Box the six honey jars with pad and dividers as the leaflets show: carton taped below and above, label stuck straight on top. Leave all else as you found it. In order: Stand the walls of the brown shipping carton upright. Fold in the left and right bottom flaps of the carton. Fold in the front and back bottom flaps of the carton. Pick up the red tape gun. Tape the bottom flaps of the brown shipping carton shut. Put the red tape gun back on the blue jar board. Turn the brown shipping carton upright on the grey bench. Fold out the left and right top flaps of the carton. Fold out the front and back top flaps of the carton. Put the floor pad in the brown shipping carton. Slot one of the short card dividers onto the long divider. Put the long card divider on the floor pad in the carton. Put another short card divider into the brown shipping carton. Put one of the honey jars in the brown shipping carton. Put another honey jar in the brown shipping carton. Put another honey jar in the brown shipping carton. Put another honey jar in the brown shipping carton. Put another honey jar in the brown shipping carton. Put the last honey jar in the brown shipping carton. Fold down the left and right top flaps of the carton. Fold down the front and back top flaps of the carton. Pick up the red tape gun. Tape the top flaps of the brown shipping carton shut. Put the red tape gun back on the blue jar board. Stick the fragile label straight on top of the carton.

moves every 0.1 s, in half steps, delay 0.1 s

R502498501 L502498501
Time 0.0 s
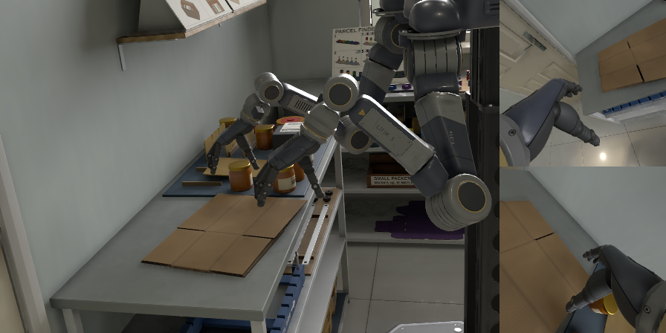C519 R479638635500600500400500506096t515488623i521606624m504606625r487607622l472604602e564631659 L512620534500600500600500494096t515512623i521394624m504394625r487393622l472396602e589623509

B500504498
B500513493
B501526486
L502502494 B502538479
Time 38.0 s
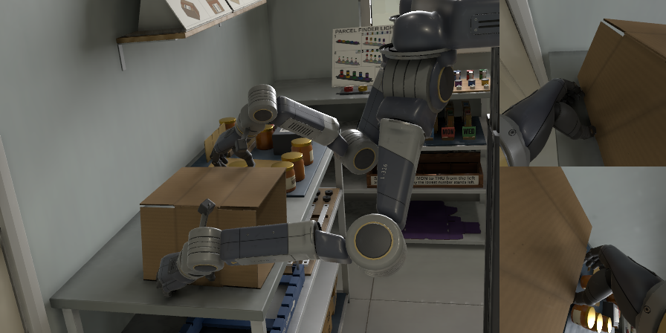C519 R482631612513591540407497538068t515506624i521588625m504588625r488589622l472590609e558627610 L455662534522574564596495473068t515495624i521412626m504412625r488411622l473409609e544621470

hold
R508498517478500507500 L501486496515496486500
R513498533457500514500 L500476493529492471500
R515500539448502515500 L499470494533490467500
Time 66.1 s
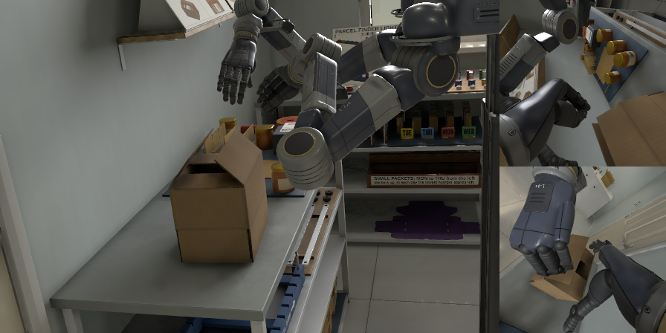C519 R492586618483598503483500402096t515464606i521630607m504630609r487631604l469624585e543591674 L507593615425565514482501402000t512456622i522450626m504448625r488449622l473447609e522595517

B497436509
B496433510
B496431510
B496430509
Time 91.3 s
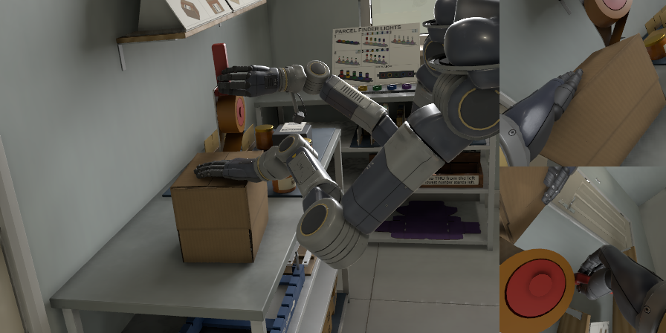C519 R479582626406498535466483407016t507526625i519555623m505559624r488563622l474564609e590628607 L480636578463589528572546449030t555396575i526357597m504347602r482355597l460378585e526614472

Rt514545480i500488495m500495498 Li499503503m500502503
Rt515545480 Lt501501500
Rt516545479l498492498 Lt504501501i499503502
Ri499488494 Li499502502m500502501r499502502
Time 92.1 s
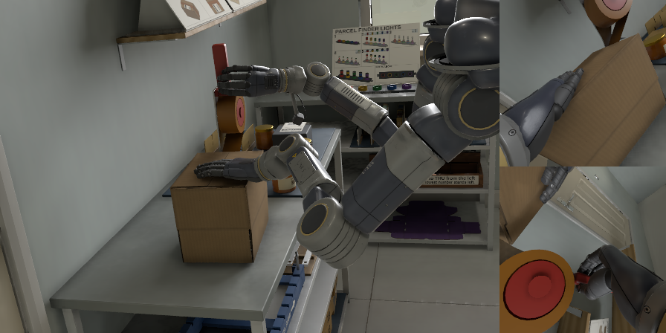C519 R479581626406498535466482408016t509526625i520555623m505559624r488563622l474564610e591629606 L481636578463589528572546449030t557396574i526356597m504347601r482355597l460377585e526614472

R497486486497498501500t518546478e499496509 Lm500503504r501502503
R497480483499496502500t519546478i500490496e498492513 Li501503503
R497478483500496500500 Lt501501501i501501501
R498480482500496500500t519547477l495493499 Lt500501501i501501501m501503503r501501502
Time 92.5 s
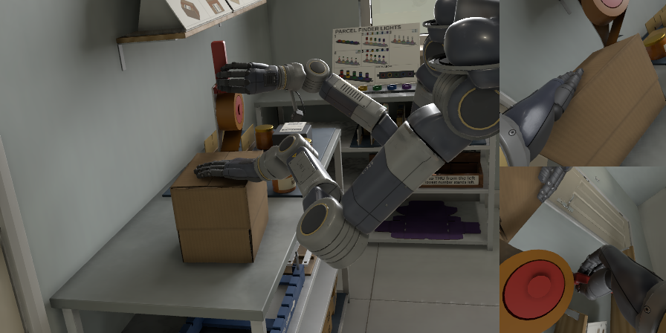C519 R479579625406497534467485407017t510526625i520555623m505559624r488563622l474564610e590628608 L480636578463589528572546449030t556396574i526357597m504347602r482355597l460377585e526614472

R497482479500496500500 Li501502502r500501501
R497488476500496500500 Lr500502502
R496492473503496499500t519547476i500490496m500495498l493494499 Lm500503504r500503503
R496494473504498498500t520547476i500491496 Lt500501502i500502502m500503504r500501501
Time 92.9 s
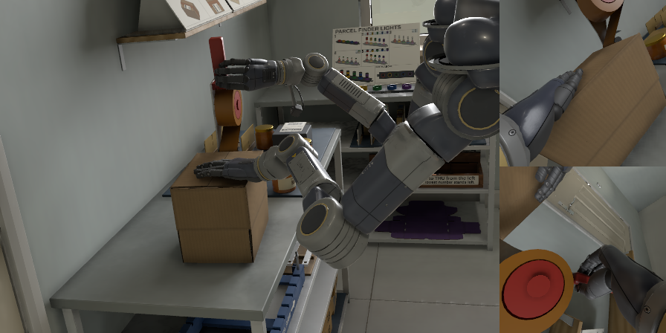C519 R478576622405496532468490406017t510526625i520555623m505559624r488563622l474564610e589626610 L480636578463589528572546449029t555396574i527357597m505347602r483355598l460377585e526614472

R496494471506498499500m500496498
R497496469506498499500l492495499
R496498471504498498500 Lt501501501m500502503r500501500
R494500469504498498500 Lr500501500
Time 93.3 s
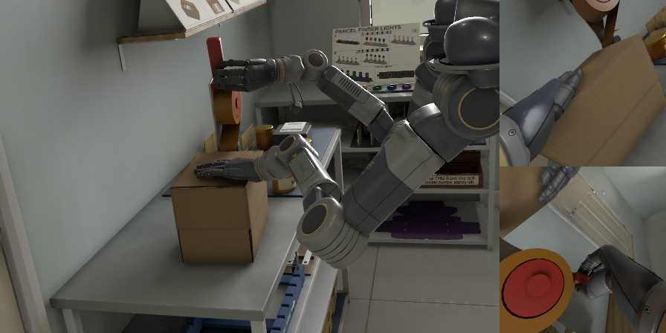C519 R478575618405495532468500405017t511526625i520555623m505560624r488563622l474564610e588625611 L480636578462588528572547449029t555396575i527357597m504347602r482356598l460377585e526614472

R494500469504498498500t519547476m500496499 Lm500501502r500501499
R496500471504498498500 Lm500502502r500501499
R496502471506498499500i500491497l492495499 Lr500500498
R494506469507500497500 Li500501501m500503502r500499497
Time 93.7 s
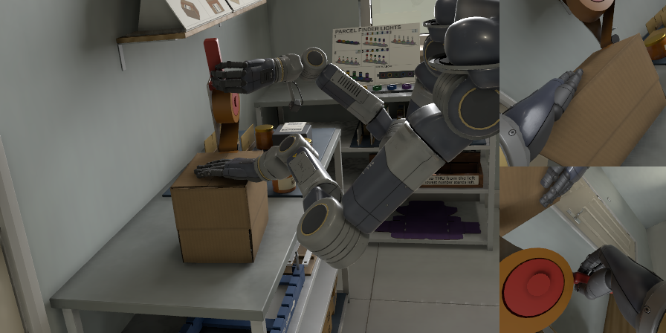C519 R477574614405493531469509405017t511526625i520556623m505560624r488563622l473564610e587625612 L480636578462588528572547449029t555396575i527357597m504347603r482356598l460377585e526614472

R495508472505500496500 Lm500501501r500498496
R495508472505498496500l492495499 Lr500497495
R495508472507498497500 Lm500501500r500497494
R495508472507498497500 Lm500501500r499496493
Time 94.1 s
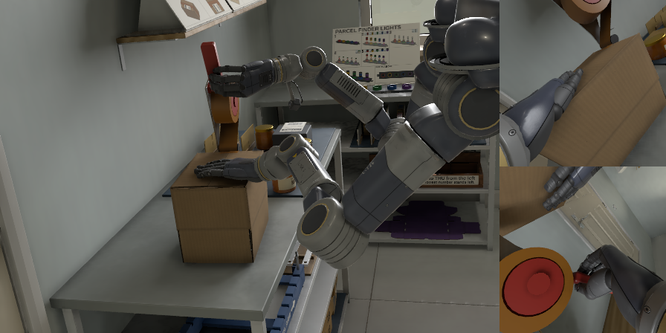C519 R476575609405492530469519407017t512526625i520556624m505560625r488563622l473564610e586624612 L480636578463588528572547449029t555396574i527357597m504347603r482355597l460377585e526614472

R495508472506498499500 Lm500501500r499496493
R495508472506498499500 Lm500501500r500498497
R495506472507500497500 Lt502501501m500501499r500499499
R496506473507500497500m499496499 Lm500500498
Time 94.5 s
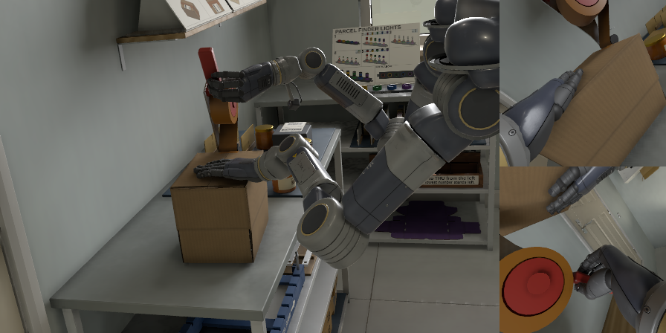C519 R475576605405491530469528409017t512526625i520556624m505560625r488563622l473564610e585624612 L480636578463589528572546449030t555396574i527357597m504347602r482354596l460377585e526614472

R498506472506498499500 Lm500499497r500499499
R495508472504498498500i499491496 Lt501501501i501501502m501499496
R495508472504498498500 Lm501498495
R495508472504498498500 Lm501498494l500499500
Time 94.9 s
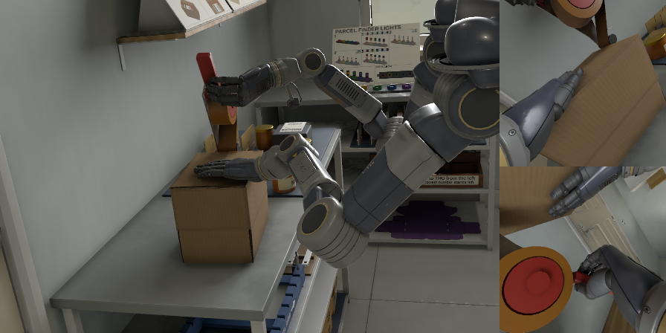C519 R474577601405490529469536412017t512526625i520556624m505560625r488563622l473564610e584623612 L481636578463589528573546449030t556396574i526356596m504345600r482353595l460377585e526614472

R495508472507498497500i500492497 Li501501501m500501500
R494512469507500497500r499493497 Lm500500501l500500501
R494516467507500497500 Li501501500m500499501l500501501
R493522461508500496500i500491497 Lt500501502i501502502m500500502l500500499
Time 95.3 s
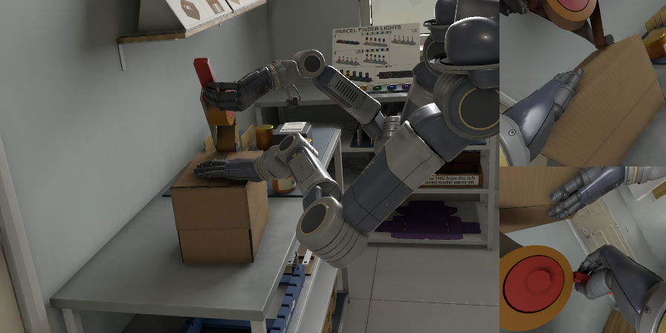C519 R473578595405488528470545416017t513527625i520557624m504561625r488563622l472563610e582622612 L481636578464589527573545449031t556396574i527355596m505345598r482353595l460376584e526613472

R493526461511500495500r500494498 Li501503503m500503504l499500500
R492528458511500495500 Lm500503504l500501501
R492528458511500495500 Lt501502502i500503504
R492524456508500496500 Ll500500499
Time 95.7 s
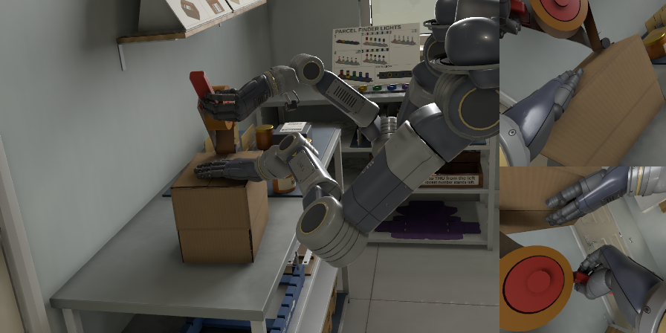C519 R472582587404487526471556422017t513527625i520557624m504561625r487563622l472563610e580622610 L481636578464589527573545449031t556396574i527356596m505345600r482353595l460377585e526613472

R492520456502500497500 Lt500501502m500502502l500501501
R492516456499500497500 Lm499502503
R493514457
R494512467496500499500
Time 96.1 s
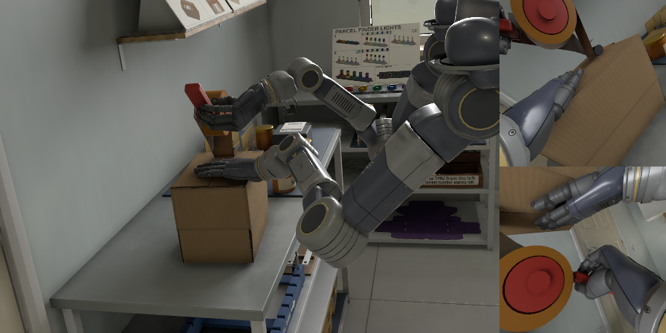C519 R470584577404487525472562426017t513527625i520557624m504561625r487563622l472563610e576622608 L481636578464589527573546449031t556396575i527356596m504346601r482353595l460377585e526613472

Lt501501501m500501501
hold
hold
L498502496m500502502
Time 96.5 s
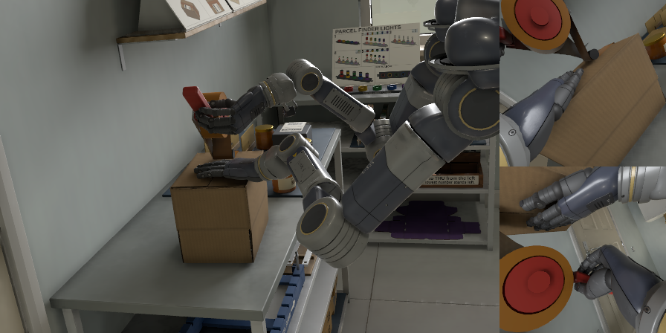C519 R470584574404487525472563427017t513527625i520557624m504561625r487563622l472563610e574622607 L481636578463589527573546449031t556396574i527356596m504345601r482353595l460377585e526613472

L501486496
L521484497501498506500m500503503e501502498
L547490503507498512500t499500500m500501501
L569502506510498517500t499499499i500499498m500499499
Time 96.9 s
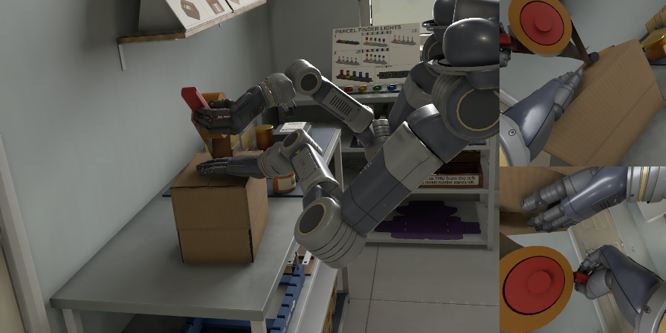C519 R469584574404487525473563427017t512527625i520557624m504561625r487563622l472564610e574622607 L484634578461588527572547449029t556397576i527358599m504348603r482353595l460378586e526613472

L582514508512498518500i500498498
L572520508511498515500i500498498e543538501
L555524508508500513500e530524501
L533528505504500508500
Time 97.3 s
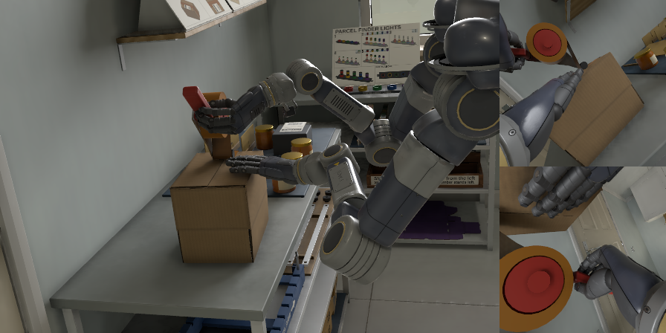C519 R470584574404487525472562427017t513527625i521557624m504561625r487563622l472564610e574622607 L499637580451580534566560455030t556396575i527356597m504347602r482353595l460378586e535622472

L517530504
L508522503
Li500500499r500501501l501502503
L503512502l501502503
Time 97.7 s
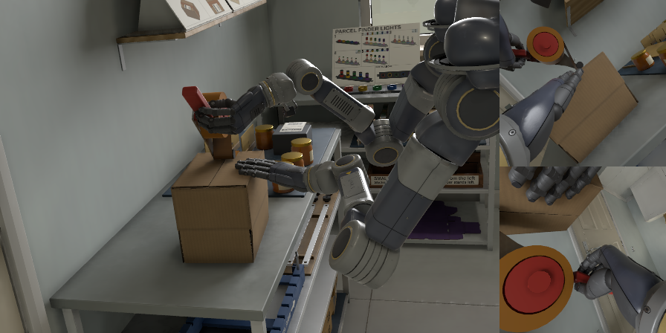C519 R470584574404487525472562427017t513527625i521557624m504561625r487563622l471564610e574622607 L502640580447577535564563456031t556396575i527355595m504346602r482352594l459374581e538625472

Ri499492497l495494499 Li500502502r500501501l501503504
Lr500502501
Li501502502r500502502l502504505e522516500
Li501502503r500503503l502505506e547530503
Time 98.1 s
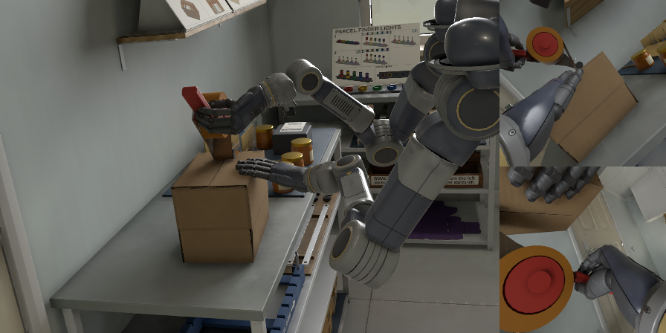C519 R470584574404487525472562427017t512527625i520557624m504561625r487563622l472564610e574622606 L502640581447577535564563456031t556396575i526355595m504346601r482354596l459374581e538625472

Le555532504
Lm501501501e553528507
Li500503504m500501501r501503503l502505506e552524509
Lr501503504e549520509
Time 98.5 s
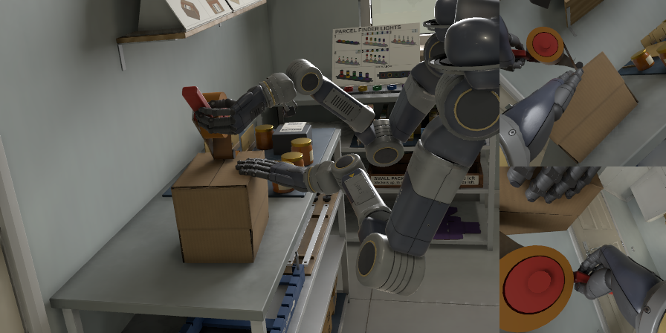C519 R470584574404487525472563427017t512527625i520557624m504561625r487563622l472564610e574622606 L502640581447577535564563456031t556396575i527355595m504346602r482355596l459375582e549631473

Li500504504r501502503l502505507e544518510
Lr501503504l503505507e535512509
Lr501503503l503507508
Ll503506508
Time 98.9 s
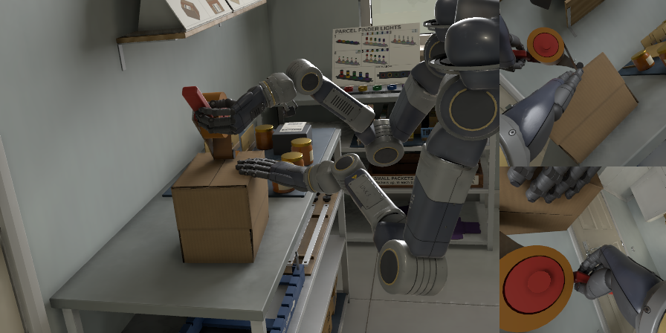C519 R470584574404487525472562427017t513527625i520557624m504561625r487563622l472564610e574622606 L502639580447577535564564456030t556396575i527357597m504347602r482356598l460375583e558635475

Ri500493498m500496499l496494499 Lr500502502l503507508
Ll503506507
Ll502506507
R497510493494500498500t518547475i500492497 Lr500501501
R495510475
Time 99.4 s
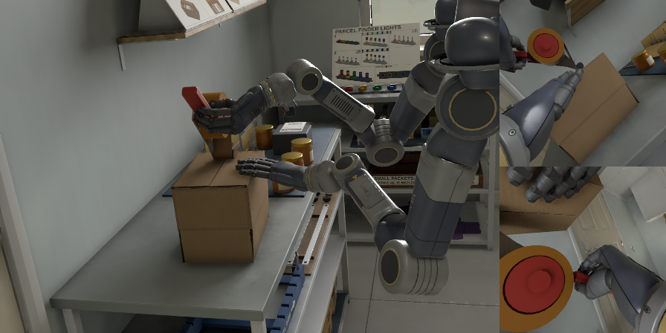C519 R470584574404487525472563427017t513527625i520557624m504561625r487564622l472564610e574622606 L502639580447577535563564456029t555396575i527357597m504347602r482356599l460376584e559635475

R495510461 Lr500500501
R496510453496500499500
R496508453
R496508456 Lr501504504
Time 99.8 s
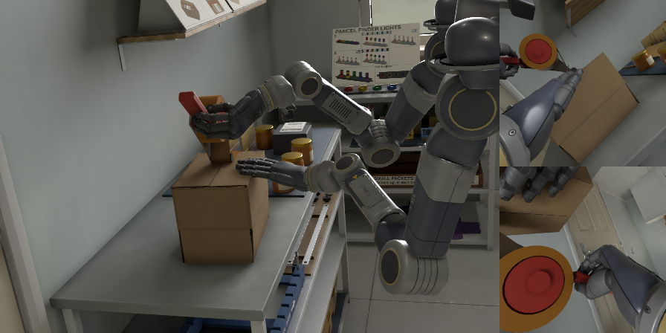C519 R468585565404487525473564428017t513527625i520557624m504561625r487564622l472564610e571621604 L502639580447577535563564456029t555396575i527357597m504347602r482355598l460376584e559635475

R495508458
R496508456496500499500 Lr501503503l503506506
R494510455 Lr500500499
R494508455 Ll503507507
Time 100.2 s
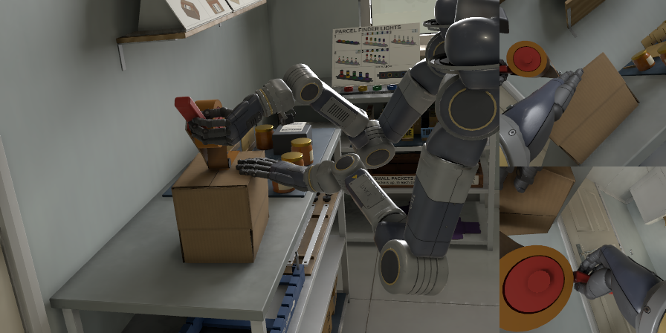C519 R467585556404487524473564428017t513527625i520557624m504561625r487564622l472564610e566620600 L502639580447577535563564456029t555396575i527357597m504347602r483356599l460377584e559635475

R496508456494500501500 Lr500500499l502508508
R496508456
R496508456496500499500l496493498 Li500502503r500501501
R496508456 Lr500499500l503509508
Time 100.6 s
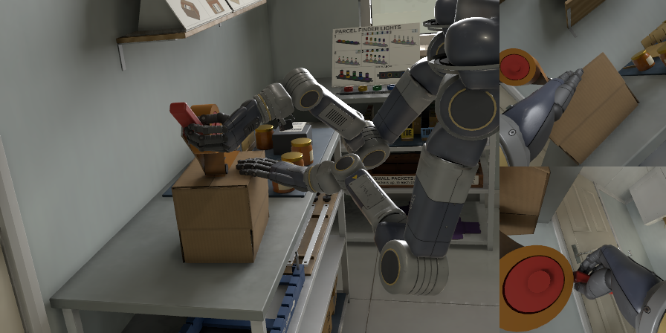C519 R466585546404486524473565429017t513527625i520557624m504561625r487564622l472564610e562619596 L502639581447577535563564456029t555396575i527357597m504347602r483356597l460377584e559635475

R496508456 Li500502502
R494508455 Li500501502l503509509
R494508455496500499500
R496508456l496493499 Ll503510510
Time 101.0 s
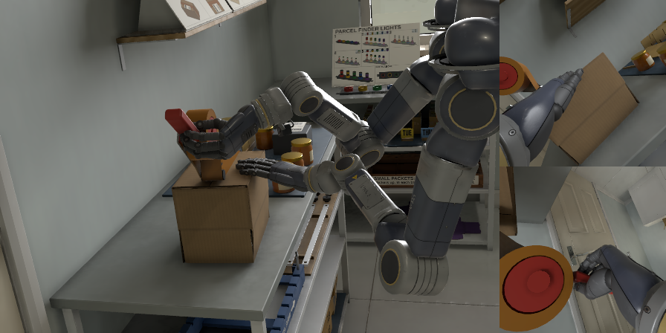C519 R465585536404486524473566429017t513527625i520557624m504561625r487563622l473563609e557617590 L502639581447577535563564456030t555396575i527356597m504347602r482355597l460377584e559635475

R498510464501500498500 Li500501501l502509509
R499514477516500491500 Li500502502l502509509
R499516487525498485500
R500516493528498483500t516546476 Li500501501
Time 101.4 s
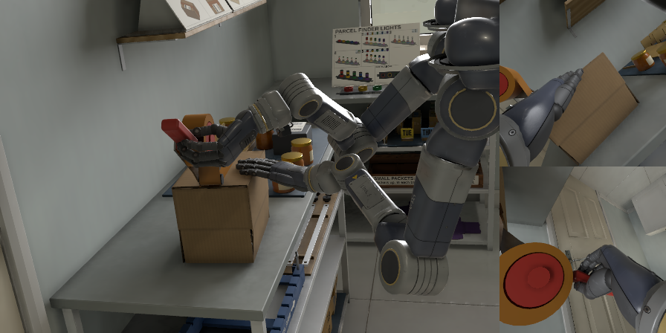C519 R464587528403488522477574437017t515528625i520558624m504561625r487563622l472562610e553613586 L502639581447577535563564456030t555396575i527356597m504347602r482355597l460377584e559635475

R500516493528500483500
R500516490527500485500i500487496m500494498l496496499 Li500502502l502509510
R500516490528500488500
R500514490527500489500t512542477i499484494m500492497r501494498l498496499
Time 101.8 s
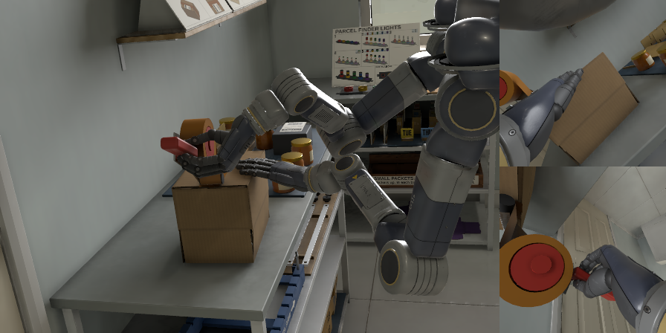C519 R464590526402495519488590458016t519531624i521562626m504562626r487562622l471561609e546606583 L502639580446577535563564456030t555396575i527357597m504347602r482355597l460377584e559635475

R500514490527500489500i499482493
R500514490528500488500t509540478i499480492l500496499
R499516487527500489500
R498518482524500493500t505538479i498478492m500491496l502498499 Li500501501
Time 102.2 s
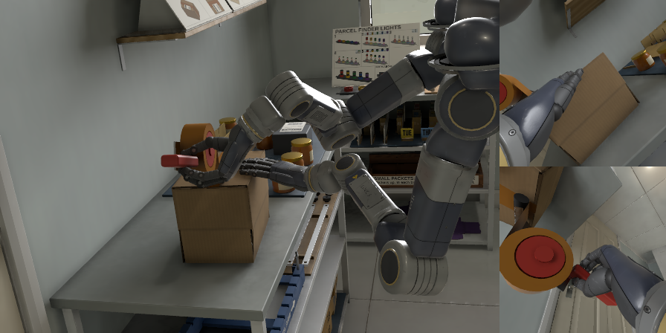C519 R464594523402501518497598480015t523534624i522564626m504563626r487560621l470558609e542599579 L502639580446577535563564456029t555396575i527357597m504347602r482355597l460377585e559635475

R497520476523500494500
R498524472522500496500t503537480i499477491l503498499 Ll502509509
R496526471521500497500
R496526471519500496500t502536481l502497499
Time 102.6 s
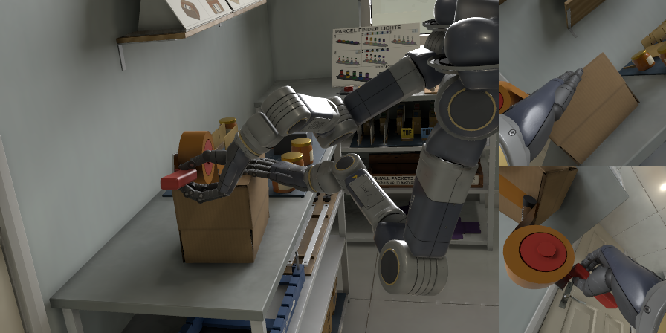C519 R463600518402502519502600500014t523535623i521565626m504563626r487560621l472557608e539595571 L502639580446577535563564456029t555396575i527357597m504347602r482355597l460377585e559635475

R496524471519500496500
R498526472521500497500t500536481i498475491l502497499
R499528477519500496500
R499532484517500497500t498535482i500474490m501490496 Li501500500
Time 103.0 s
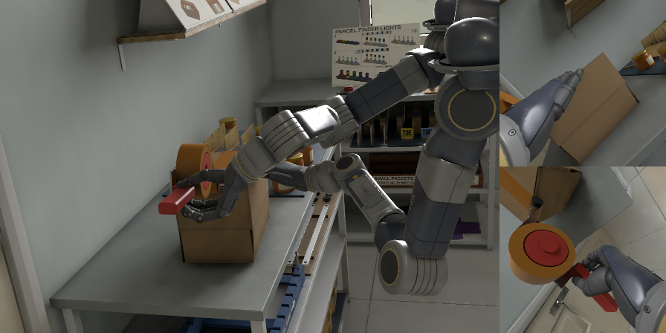C519 R462606511402501519504599517013t524537623i518567626m504562626r488558620l474554607e539592562 L502639580446577535563564456029t555396575i527357597m504347602r482355597l460377585e559635475

R500536490516498499500t493531483i503470489m501492496r500498500l498504502
R500536493517498497500t485527484i505473490m500498498l498504502
R502538494517500497500t483527484m500499499 Li500500501
R501536496517500497500t482527484r500498500l500501500
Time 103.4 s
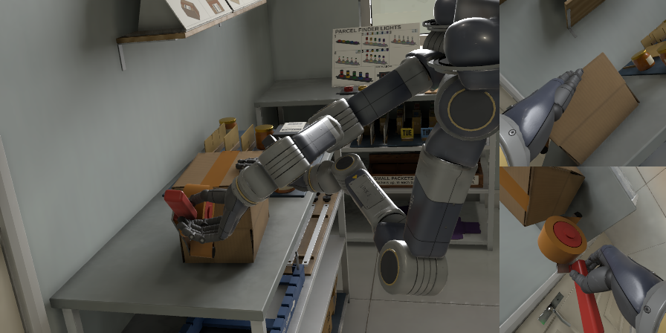C519 R461614508402501519507596528004t534543620i516569626m504556623r488555620l473557609e540593556 L502639580446577535563564456030t555396575i527357597m504347602r482355597l460377585e559635475

R502530497514500497500t481527484i503471490l500501500
Rt481527484m501495498r500498500 Li499501501
Li499500500
Rt482527484m501493497r500501500 Li499501500
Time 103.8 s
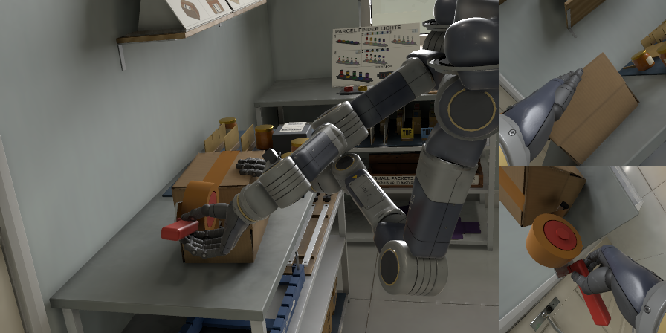C519 R461620507402501519508594534009t529542621i519571627m504561625r488553620l473558609e542594552 L502639580446577535563564456030t555396575i527356597m504347602r482355597l460377585e559635475

R502498501503500499500i501468488m501492496r500502501l500499500
Rt483528484i501467488m501491496r500501500
R502498501 Li500500499l503509508
R501498503503500499500 Li500501500
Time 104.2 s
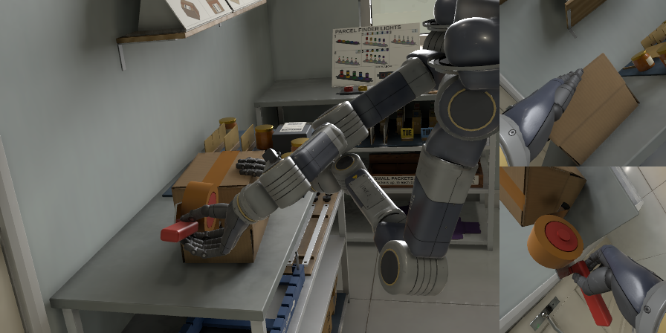C519 R461620507402501519508593535010t526542621i514570626m503562625r488555620l472557609e542594552 L502639581446577535563564456030t555396575i527356597m504347602r482355597l460378586e559635475

Ri506467488r500498500l500501500 Li500500499
Li500501500l503509508
R503496502 Li500500498l502508508
Rr500504501 Li500501499
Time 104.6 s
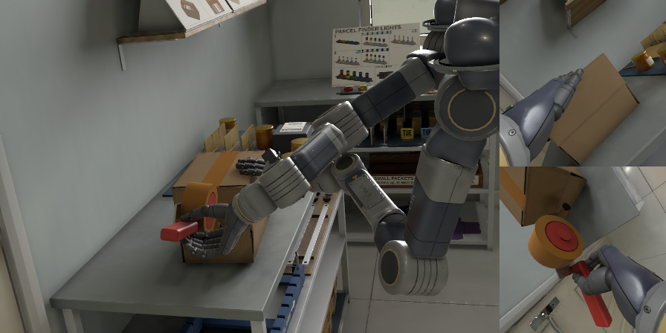C519 R461620507402501519508593535010t526542621i514570626m503562625r488553620l472558609e542593552 L502639581446577536563564456030t555396575i527356597m504347602r482355597l460378585e559635475

Li500499496
Li500499497l503509509
Rt484527485r500497499 Li500498495
R502500504 Li500500501l502509509
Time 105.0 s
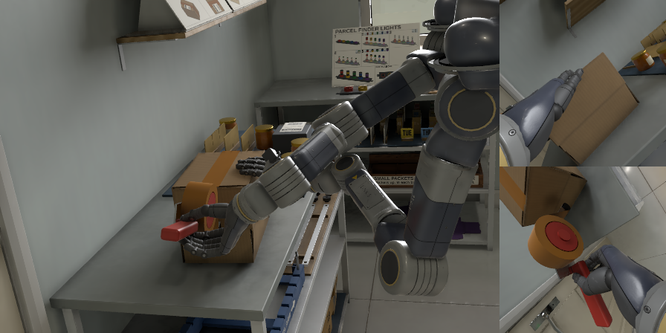C519 R461620507402501519508593535010t526542621i514570626m503562625r488557621l472558609e542594552 L502639580446577535563564456030t555396575i527355594m504347602r482355597l461377585e559635475

R504500505 Li500502504
Ri505466487r500501500 Li500502504
Ll502510510
Ri504468488
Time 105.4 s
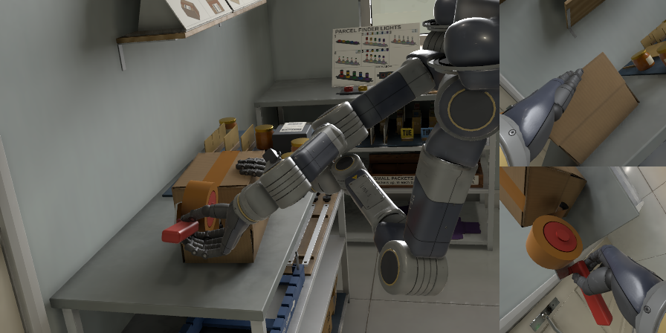C519 R461620508402501519508593535011t526540622i519570627m504563625r488555621l472558609e542594552 L502639580446577535563564456030t555396575i527356596m504347602r482355597l460377584e559635475

R501494503t485530483i498471489m501489495r501496498 Li500500499
R501478506498500499500i495474490r501491496l499500500 Li500499499l502510510
R502458511492498497500 Li500501500
R503446514489498498500t490534482i500472489r501494498l501499500
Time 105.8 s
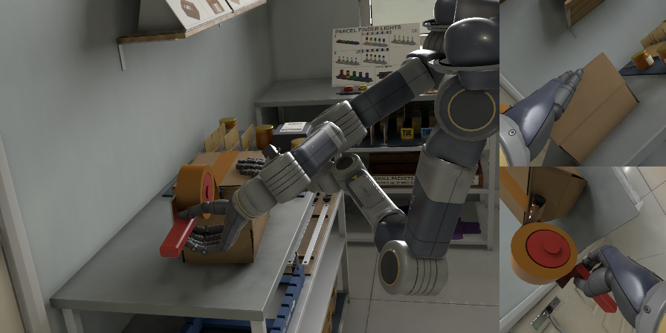C519 R461617508402502519508594533015t519535623i520567626m505563625r487557621l472558609e541593553 L502639580446577535563564456030t555396575i527355595m504347602r482355597l460377584e559635475

R503446514491498499500
R501448513491500499500 Li500501501
R501446513491500499500i496476491m500490496r501491496l499501500
R502446511491498499500
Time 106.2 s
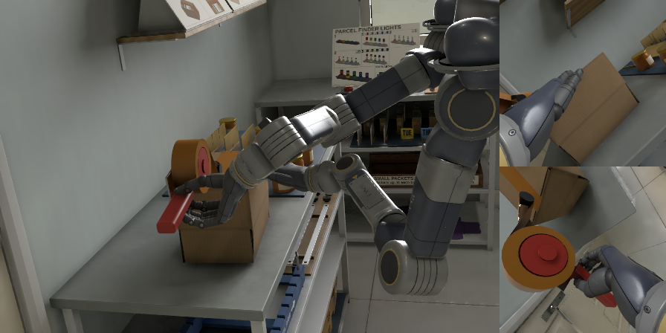C519 R461606511402505518509596525016t518533624i526565626m506563625r487560622l472558609e539591558 L502639580446577535563564456030t555396575i527357596m504347602r482355597l460377585e559635475

R503448514491498499500 Li499501502
R503446514488500499500l501499500
R503448514489500498500 Ll502510511
R502446511491498499500 Li500500501
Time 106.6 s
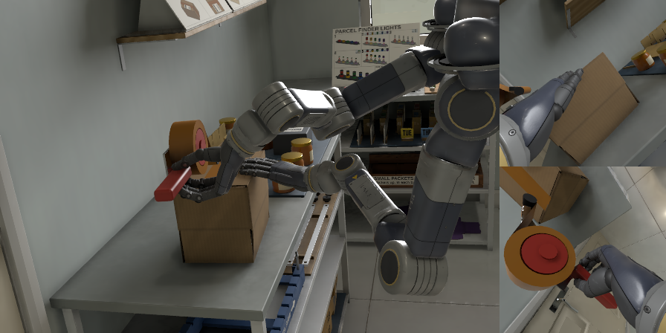C519 R461594513402507516510598516016t518534624i524566626m506563625r487559622l472558609e537588562 L502639580446577535563564456030t555396575i526357597m504347602r482355597l460377585e559635475

R501448513491498499500 Ll502510510
R501448513491500499500 Ll502513512
R501448513491498499500 Li500500499
R501446513491498499500i496475490 Li500503503l502511510
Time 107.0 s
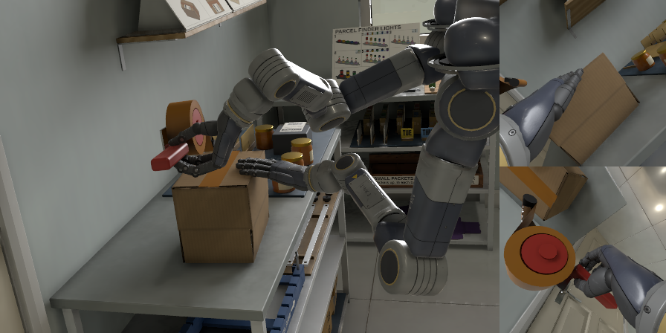C519 R461583515401510514511599508016t518534624i524566626m506563625r487559621l472558609e536584564 L502639580446577535563564456030t555396575i526356597m504347602r482355597l460378586e559635475

R503448514491500499500 Li500500499
R504452515491500499500 Ll502509508
R504458519493498500500
R506470531496500499500
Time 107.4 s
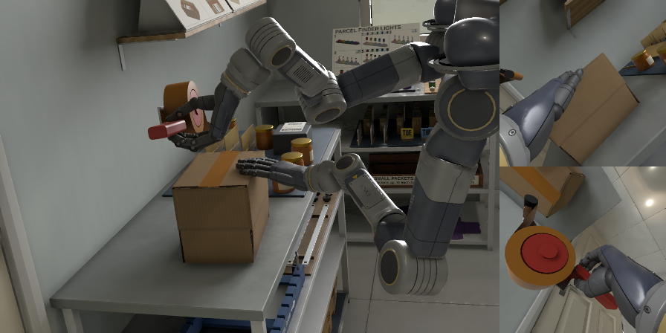C519 R462573518401512512512599500016t518534624i524566626m506563625r487559621l472558609e534579566 L502639580446577535563564456030t555396575i526357597m504347602r482355597l460377585e559635475

R508482542497500501500
R509490547
R511496551
R511498551
